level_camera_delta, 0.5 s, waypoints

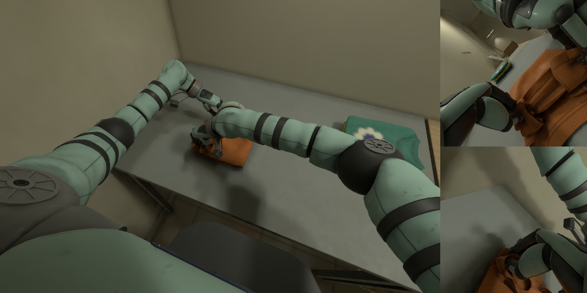R -77 552 343, 0 100 0, -88 0 47, 0, tips 13 36 103, 18 47 105, 5 45 104. L -25 552 471, 27 96 -9, -91 28 30, 0, tips 15 -37 103, 19 -50 106, 5 -42 103. Base. Head 22 53. Camera 589, -3 85 53, 100 3 0

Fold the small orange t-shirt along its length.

R502488500t505532480i497477488m499492496 L500488500500500501500t503469480i497527486m500508495 B501500500
